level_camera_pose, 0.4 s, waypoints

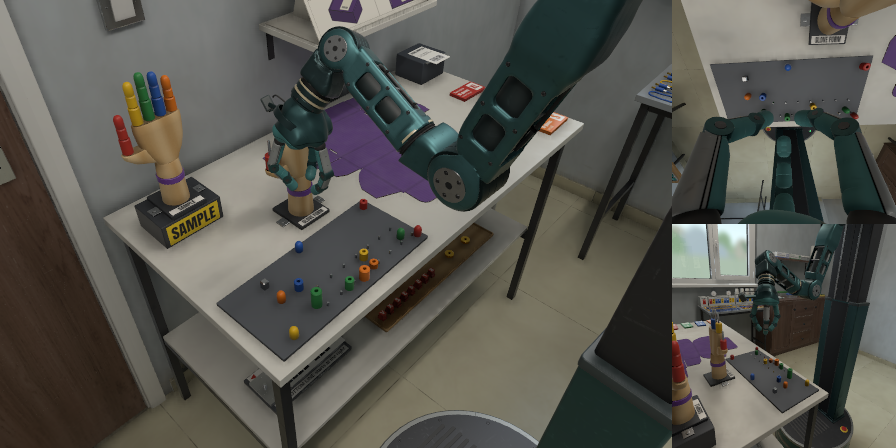R -57 567 762, 0 100 0, 97 0 25, 30, tips 0 -23 152, 20 12 152, -21 12 152. Base. Camera 790, 0 66 75, 100 1 0
R486642440500600500597500525030t500500500i500500500m500500500 B500500500

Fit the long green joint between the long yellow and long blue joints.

R489675415500600500597500525031i499500500
